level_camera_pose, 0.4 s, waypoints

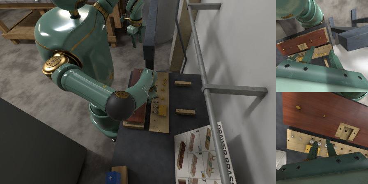R 23 700 435, 0 100 1, -38 -1 93, 28. L -30 489 716, 0 100 0, 62 0 79, 50. Base. Camera 811, -5 82 57, 100 6 0
R506675359500600501462499593028 L493622429500600500562500579050 B500500500

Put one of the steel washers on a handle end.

R517683347500600500513500599028 L492622429
